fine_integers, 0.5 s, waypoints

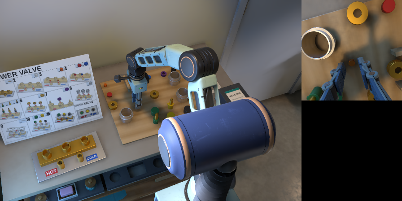R 546 62 48, 0 0 -100, 100 -3 0, 31. Base. Camera -262 390 1193, 55 -27 -79, -39 -92 5
54592,6191,4814,22495,21925,-7,3071,0,0,0

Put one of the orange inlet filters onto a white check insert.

54645,6214,3749,22490,21915,20,3071,-14,18,1
